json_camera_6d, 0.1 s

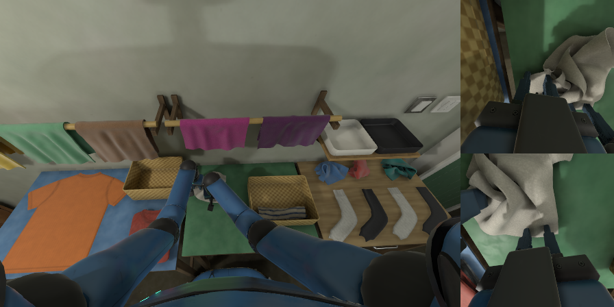R -81 244 941, -1 57 82, 99 -8 7, 28. L -184 185 988, 2 53 84, 99 12 -10, 29. Base. Head -3 52. Camera 1684, 0 -62 -78
{"right": {"position": [-0.081, 0.244, 0.941], "rotation": [-0.100, -0.819, 0.565, 0.995, -0.076, 0.065], "gripper": 0.028}, "left": {"position": [-0.184, 0.185, 0.988], "rotation": [0.155, -0.836, 0.526, 0.988, 0.121, -0.098], "gripper": 0.029}, "base": [0.000, 0.000, 0.000], "head": [-0.053, 0.900]}

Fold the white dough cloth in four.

{"right": {"position": [-0.081, 0.244, 0.942], "rotation": [-0.100, -0.819, 0.565, 0.995, -0.076, 0.066], "gripper": 0.028}, "left": {"position": [-0.183, 0.185, 0.990], "rotation": [0.155, -0.832, 0.533, 0.988, 0.121, -0.099], "gripper": 0.026}, "base": [0.000, 0.000, 0.000], "head": [-0.053, 0.900]}
